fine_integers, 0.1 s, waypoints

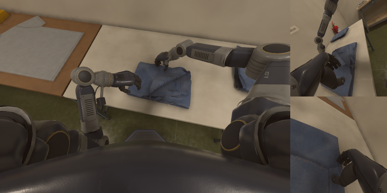R 581 -111 850, -6 -5 -100, 70 71 -7, 47, tips 15 16 124, 21 78 125, 4 78 125, -12 78 121, -28 80 109. L 352 60 963, 8 -25 -97, -31 91 -26, 36, tips 15 -21 124, 21 -73 126, 4 -72 125, -13 -73 122, -28 -75 109. Base. Head 0 66. Camera 93 -1 1458, 40 0 -91, 0 -100 0
58101,-11110,85036,-11764,-28751,1005,4655,1489,1621,12409,2128,7797,12511,411,7755,12503,-1228,7812,12134,-2784,7975,10929,35162,6009,96346,-5028,30331,-3993,3644,1516,-2114,12410,2133,-7281,12563,382,-7235,12542,-1265,-7280,12159,-2769,-7531,10899,0,0,0,0,11519

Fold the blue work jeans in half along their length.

58101,-11110,85036,-11770,-28750,1005,4554,1482,1815,12409,2126,7549,12509,410,7507,12502,-1226,7565,12132,-2781,7734,10928,35169,6029,96284,-4952,30374,-3952,3634,1519,-2130,12412,2136,-7277,12565,365,-7241,12547,-1303,-7279,12184,-2773,-7534,10897,-35,-45,-2,-48,11399
